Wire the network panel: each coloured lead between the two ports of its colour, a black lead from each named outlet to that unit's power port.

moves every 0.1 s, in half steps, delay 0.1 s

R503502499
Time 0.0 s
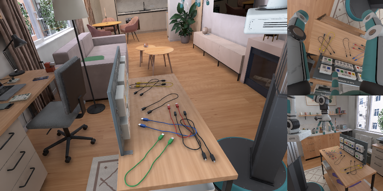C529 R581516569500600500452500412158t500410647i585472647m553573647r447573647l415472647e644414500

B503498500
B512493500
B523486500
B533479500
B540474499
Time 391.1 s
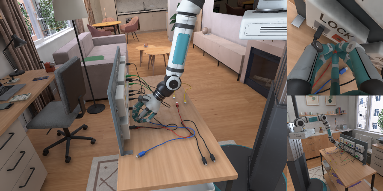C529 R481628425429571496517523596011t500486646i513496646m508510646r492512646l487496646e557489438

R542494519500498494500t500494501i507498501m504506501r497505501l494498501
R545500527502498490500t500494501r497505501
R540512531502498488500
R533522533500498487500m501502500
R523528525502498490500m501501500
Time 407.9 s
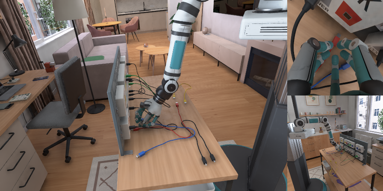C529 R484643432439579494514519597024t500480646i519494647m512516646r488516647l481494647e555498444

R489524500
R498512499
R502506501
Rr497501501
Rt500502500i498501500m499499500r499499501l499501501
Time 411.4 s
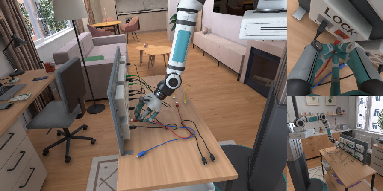C529 R483628425434575500518515597010t500486645i511496645m508510645r494511646l488494645e558486436

hold
hold
R502504501501500504500
R501506503499502508500
R499506502
R497502501
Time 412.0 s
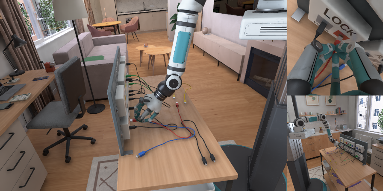C529 R483628425432573501518516597010t500486645i511496645m508510645r494511646l488494645e558487436

R496500501
R497500501
hold
hold
R502500501l502501499
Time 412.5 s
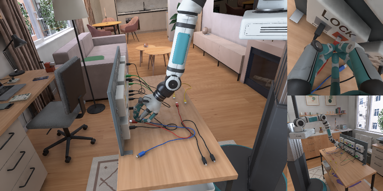C529 R482629425431573501518516597009t500487645i511496645m508510645r493509645l488495645e558488436

Rm499499499
Rt500501502i501500502m500500502r499501502l500501502
Rt500501500i499501500m499499500r501499500l501501500
Rt500502499i497501499m498498499r502497499l502501499
R509502503500498500500t500495500i505498500m503504500r497505500l495499500
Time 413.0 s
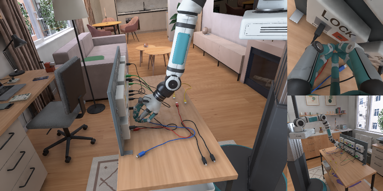C529 R482629425431573501518516597010t500487647i512496646m508511646r493510646l488496646e558488436

R523504506499498497500t500491501i509497501m505507501r494508501l491497501
R532510512496496494500t500491501i510497501m505508501r494509501l491497501
R531516520495496492500
R526524527497496490500
R519528528496496492500m501501500r499501500
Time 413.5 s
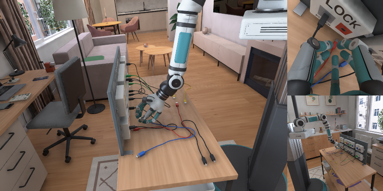C529 R487631428434575497516518597027t500478647i520494646m512517646r488517647l480493646e558487439

R514528526496498494500t500503499i497501499m498497499r502497499l503501499
R509524522498498495500t500509497i489504495m493490495r507490495l511504495
R505518515t500502499i498501499m499498499r501498499l502501499
Rt500499501i502499501m501501501r499501501l498500501
Ri505498503
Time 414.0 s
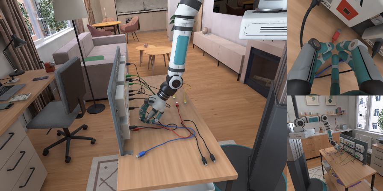C529 R490637434439579494515519597015t500483645i515495644m509513644r491512644l485495644e556491444

Rt500498501
Rm501501501
R493508502
R475520497500498500500
R465532496
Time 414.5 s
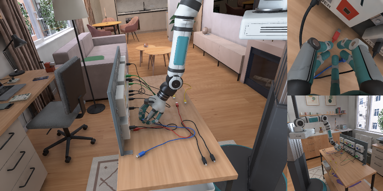C529 R489638434438579494515519597024t500480646i520494647m512516647r489516646l481494646e555492444

R465538496
R474536497498498499500
R484528496
R494518500500500500500
R500508500
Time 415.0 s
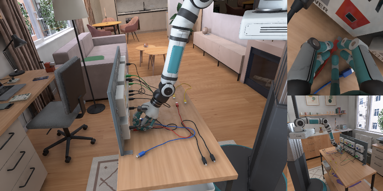C529 R481647432439579493513519597024t500480646i520494647m512516647r489516646l480494646e555503445

Rl499500501
Rr498502501
Rt500503500i496501500m498497500r500498501l501501501
Rt500505500i495502500m497496500r501497501l502501501
Ri495502500m497496500r501497501l503501501
Rt500502499i497501498m498497498r501498499l502501499
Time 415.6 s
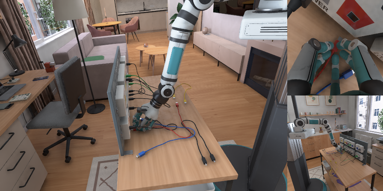C529 R481648432439579493514519597019t500482647i517494647m511515647r491514646l484494646e555504445

Rt500502498i495501497m497496497r502497498l503502498
Rt500503499i495502498m497496498r502496498l504502498
Rm498497499
R502498501
R502496501
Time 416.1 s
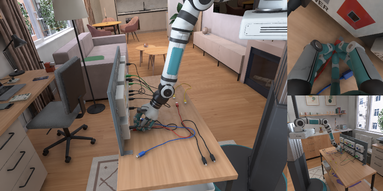C529 R481648432439579493514519597011t500486645i511496645m507510645r493512646l487494645e555504445

R502494501
R504492501
R510488502
R516484502
R521478501
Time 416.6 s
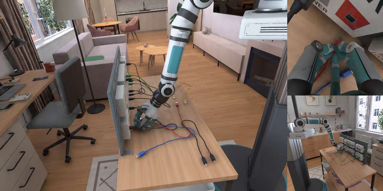C529 R481646432439579493514519597010t500487646i511496645m507510645r493512646l487494645e555502445

R525474503
R525470503
R518476502
R510488502
hold
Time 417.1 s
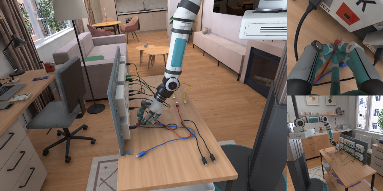C529 R487639433439579493513519597010t500487646i511496645m507510645r493512646l487494645e555493444

hold
R502490501
R505480498499500502500
R505474493500502506500
R507472488500504511500
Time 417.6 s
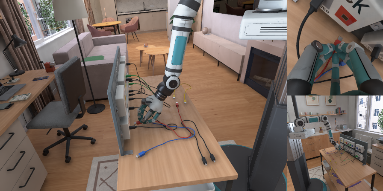C529 R487636432439579493513519597010t500487646i511496645m507510645r493512646l487494645e556491444

R505470481499504515500
R502474477498506516500
R495480479500506513500
R490488479499502508500
R488494487
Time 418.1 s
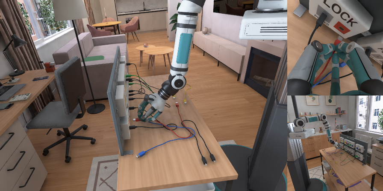C529 R487629427430571496515521597010t500487646i511496645m507510645r493512646l487494645e557488439

R489500494499500502500
R494500500
hold
R502500501
hold
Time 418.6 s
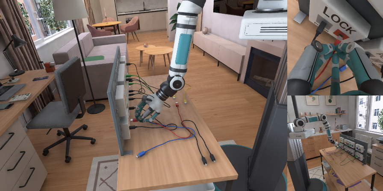C529 R484628426428570495515522596010t500487646i511496645m507510645r493512646l487494645e558488438

hold
R501500498
R499500497
R498500499
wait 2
R502500501
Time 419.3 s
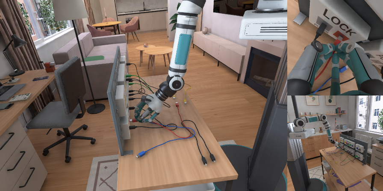C529 R483628425428570495515522596010t500487646i511496645m507510645r493512646l487494645e558489438

hold
hold
R502502501
R499502502
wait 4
R502498501
hold
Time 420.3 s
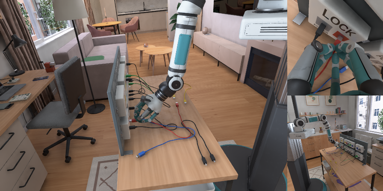C529 R483629425428570495515522596010t500487646i511496645m507510645r493512646l487494645e557489438

R502500501
hold
hold
R502500501
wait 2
R500500500
hold
R500500500
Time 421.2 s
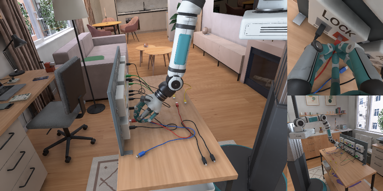C529 R482628425428570495515522596010t500487646i511496645m507510645r493511646l487494645e557489438

Rm499498499
hold
hold
R499500502t500501499r501497499
hold
hold
Rt500501500
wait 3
R498502499l503502499
R494502500501500503500
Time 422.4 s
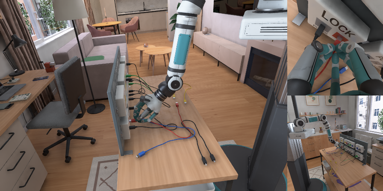C529 R482628425428570495515522596010t500487646i511496645m507510645r493511646l487495645e557489438

R496500501500500513500i498501499
R502500501497500525500
R504500501497500531500r502497498
R502500501497500533500m499498499
R502500501497500533500
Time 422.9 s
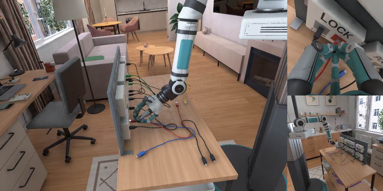C529 R481628425419559495512525596010t500487646i511497645m507510645r493511646l487495646e557494437

R501500503497500531500
R499500502499500519500
R496500501
R492500499
R489500500
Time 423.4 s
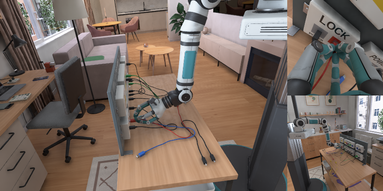C529 R481628425409541494506528596009t500487646i511497645m507510645r493511646l487495646e557503436

R487500500
R485498501
R483498500
R479496499
R483498500
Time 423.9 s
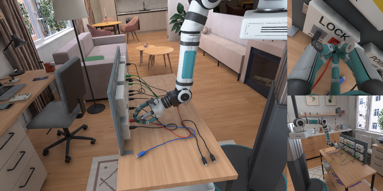C529 R480627425409542494506528596009t500487646i511497645m507510645r493511645l487495646e557503436

R481496499
hold
hold
R485498501
R489498500
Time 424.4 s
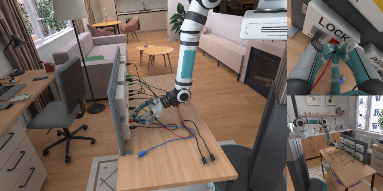C529 R479628425410542494507527596010t500487646i511497645m507510645r493512645l487495646e557503436

R493498502
R499500502
R504500501
R506500502
R508498503499500502500t500499500i501500500m501500500r500499499l501501499
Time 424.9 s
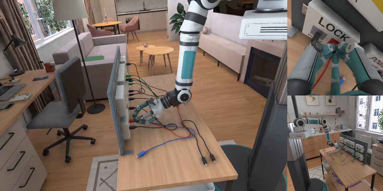C529 R480627425409541494506528596009t500487646i511497645m507510645r493511645l487495646e557503436

R508496503t500495501i505498501m503504501r497503501l496500500
R508494501t500493501i508497501m505507501r495506501l493499501
R508492501t500494501i507498501m504506501l493498501
R512486502
R516478502
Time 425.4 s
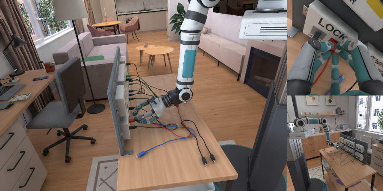C529 R481626425409541494506528596021t500481647i517494646m511515646r489515646l483494646e557502436

R529474502
R542472502
R552472504
R557476506
R554482505
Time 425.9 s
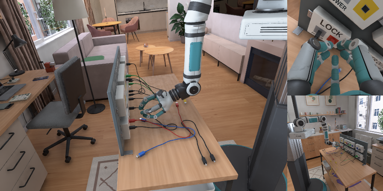C529 R491618426409541494506528596024t500480647i519494646m512516646r488516646l480494646e558493434

R544488503
R525494503
hold
hold
R511490498515502495500
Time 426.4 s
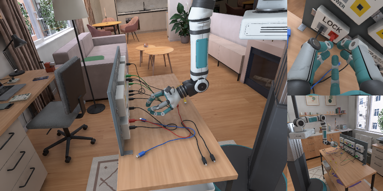C529 R498616426409541494506528596024t500480647i519494646m512516646r488516646l480494646e559490432

R520480492529502489500
R520482486542502485500
R514490486547504481500
R507496481549504475500
R504500478545506470500
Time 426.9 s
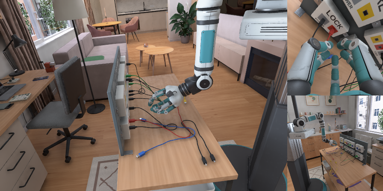C529 R502613424415551511510494599024t500480647i519494646m512516646r488516646l480494646e565481424

R503504475536506464500
R501508473528504459500
R499512472516502457500
R497512473503500456500
R496514475494496457500
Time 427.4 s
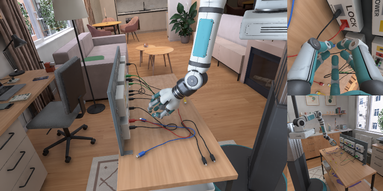C529 R502615417438573529504466594024t500480647i519494646m512516646r488516646l480494646e570475418

R496516477486494463500
R495516479482492468500
R497516480478490473500
R498516482477488481500
R498518487477488487500
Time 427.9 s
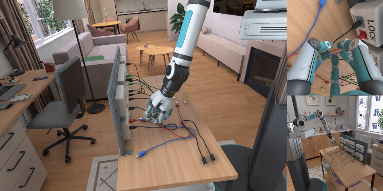C529 R501620410462592513489482598025t500480647i519494646m512516646r488516646l480494646e567473424

R501520485476490489500
R499520485470490494500
R497522484460492500500
R502528484456494505500
R505528485469494510500
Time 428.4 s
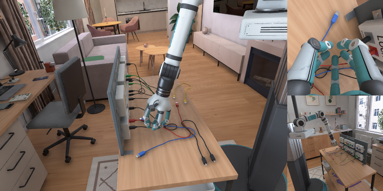C529 R499625404467593482479511597025t500480647i519494646m512516646r488516646l480494646e563476432

R504526489484492515500
R504526489489490517500
R502526488491490518500
R500530489493492519500
R501540492498494518500
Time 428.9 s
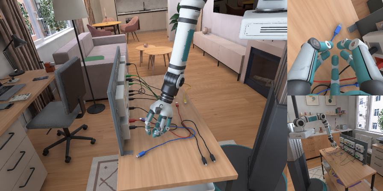C529 R499632400456583466469521593025t500480647i519494646m512516646r488516646l480494646e560484434

R503540492501494515500
R503522497501496509500
R503506499
R502500501
hold
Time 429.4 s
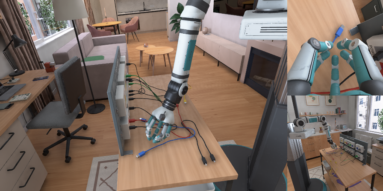C529 R498638399450579465464518592025t500480647i519494646m512516646r488516646l480494646e559493432

hold
R489506490500502500500
R475514480500504500500
R469522474500504500500
R467526473497504501500
R470528478497504501500
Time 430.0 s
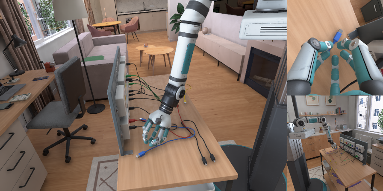C529 R493641395449579466466519592025t500480647i519494646m512516646r488516646l480494646e559497431

R479528486
R489522490
R496516494
R499510497
Rr499501501l499500501
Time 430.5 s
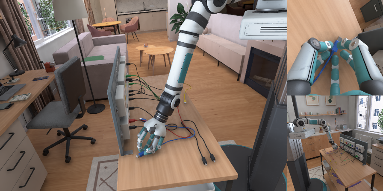C529 R488647391449579466468519593024t500480647i519494646m512516646r489516646l481494646e560507430

hold
Rt500502500i499500500m499499500r499501501l499501501
Rt500505500i496501500m497496500r501498501l502502501
Rt500505500l502502501
Rt500504500i496501500m497496500r501497501l503502501
Rt500502499i498501499m499498499r500499500l501501500
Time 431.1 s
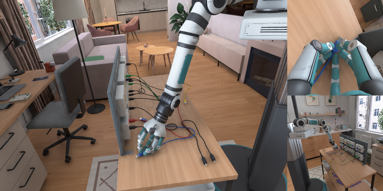C529 R488648391449579466468519593016t500484647i516495647m510513647r491514646l485494646e560507430

Rt500502498i497501498m498497498r500498498l502501498
Rt500504498i495502498m497496498r501496498l503502498
R502498501
R502496501
R502494501m499498499r501497499
